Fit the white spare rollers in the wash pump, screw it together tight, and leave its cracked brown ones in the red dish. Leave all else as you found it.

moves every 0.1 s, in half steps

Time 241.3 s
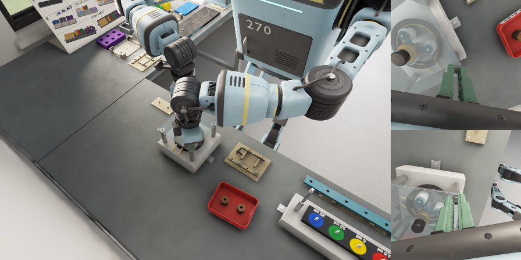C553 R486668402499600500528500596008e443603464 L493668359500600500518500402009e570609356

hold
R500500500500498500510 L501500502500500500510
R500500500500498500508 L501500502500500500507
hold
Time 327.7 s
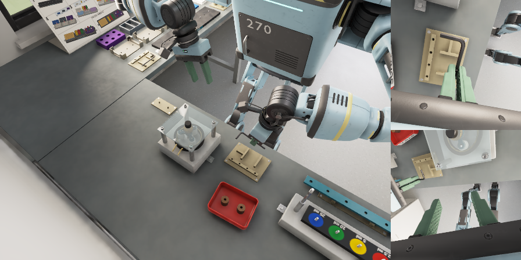C553 R500642406525595479425533558051e440605476 L544680369487599510561500579005e626619340

R432490564520500525500 L515546485474500469500
R432490564520500525500 L510550493485500481500
R433492566521500527500 L505554497495500491500
R433490566521500527500 L502554499
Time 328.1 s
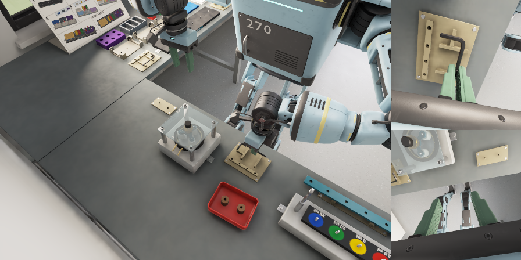C553 R485640421506600494422508561051e438599485 L546691367501600500561500579004e617622341

R449492548516500521500e496480527 L500540500
R476496522e499486512 L500518500
R496498505504500503500
hold
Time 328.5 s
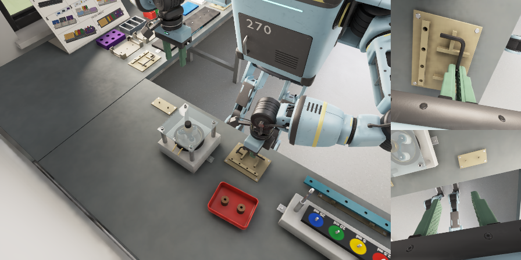C553 R480639426499600500421499562051e437596488 L546695368500600500561500579004e617625341

hold
hold
L500500500
L500504500
L500508500
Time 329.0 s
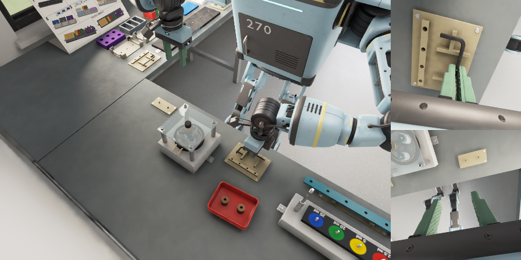C553 R480639426499600500421499562051e437596488 L546696368500600500561499579004e617625341

L500508500
L500508500e497496499
L500508500
L500508500
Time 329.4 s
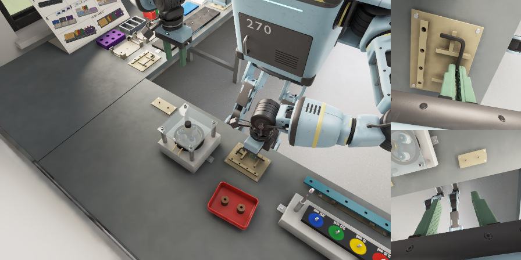C553 R480639426499600500421499562051e437596488 L546697368500600500561500579005e617625341

L500500500
hold
hold
hold
hold
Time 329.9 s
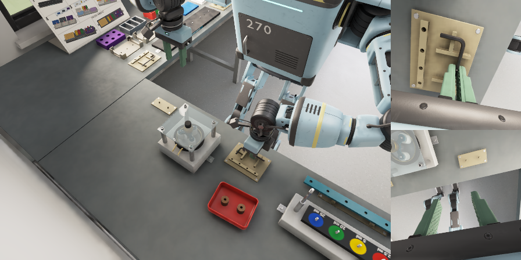C553 R480639426499600500421499562051e437596488 L546697368500600500561500579004e616625341

hold
L500500500500500500513
hold
hold
hold
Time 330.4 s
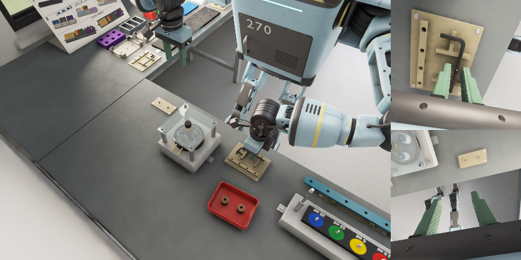C553 R480639426499600500421499562051e437596488 L546697368500600500561500579017e617625341

L500486500
L500458500
L500430500500500500532
L500410500
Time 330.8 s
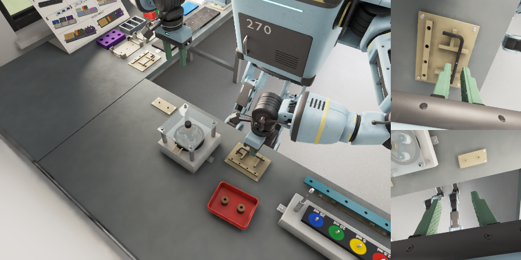C553 R480639426499600500421499562051e437596488 L546688368500600500561500579017e617621340

L500398500
L500394500
L500394500e495444491
L500394500e494442494
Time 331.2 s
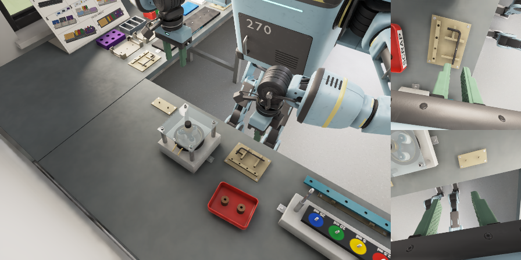C553 R480639426500600500421499562051e437597488 L546665367500600500561500579026e617610338

L500418500e496456497
L500462500
hold
hold
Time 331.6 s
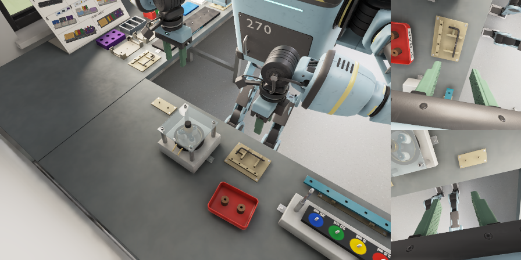C553 R480639426500600500421499562051e438596488 L546654367500600500561500579049e617604338

hold
hold
hold
hold
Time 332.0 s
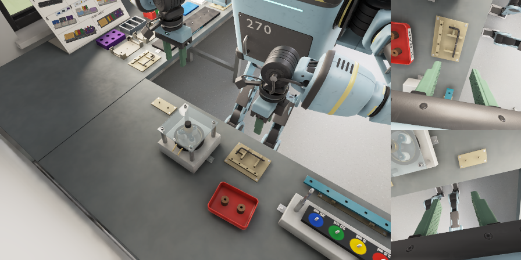C553 R480639426499600500421499562051e437596488 L546654367500600500561500579049e617604338

hold
hold
hold
hold
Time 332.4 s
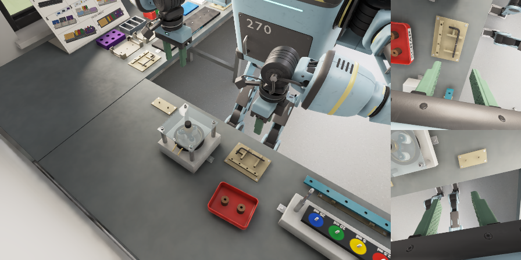C553 R480639426499600500421499562051e437596488 L546654367500600500561500579049e617604338

done
